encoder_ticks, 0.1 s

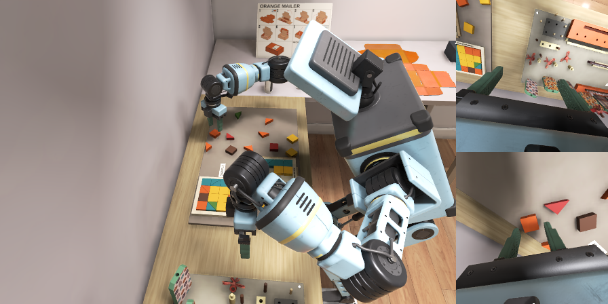R joints 114 31 -81 68 83 -93 -16, 638 -244 869, 0 0 -100, -79 62 0, 47. L joints 160 66 -100 93 108 -116 30, 451 435 1124, 0 0 -100, 0 100 0, 110. Torso joints 359. Base. Camera 418 873 1831, 11 -70 -70, -99 -11 -4
3350,2404,1126,2818,2994,986,1867,47,3874,2801,913,3105,3280,730,2385,110,359,0,0,2048

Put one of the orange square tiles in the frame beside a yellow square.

3347,2401,1126,2803,2991,992,1832,47,3874,2801,913,3104,3280,730,2384,110,359,0,0,2048
